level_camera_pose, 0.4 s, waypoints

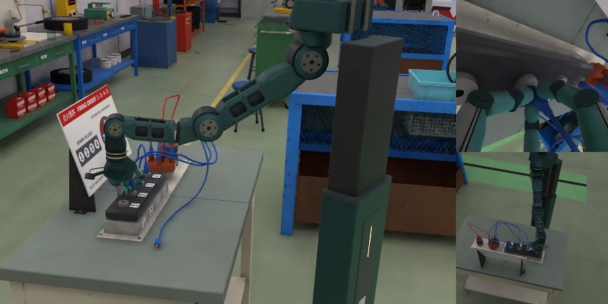R -292 695 1582, 15 79 60, 22 -62 75, 8, tips 0 -7 148, 13 8 151, -13 7 151. Base. Camera 1659, 1 34 94, 100 -3 0
R427674646515579560522438575008t500500500i500500500m500500500 B500500500

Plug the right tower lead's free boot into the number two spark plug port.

R427678646515579560522438576000t500503499i477493487m525492485
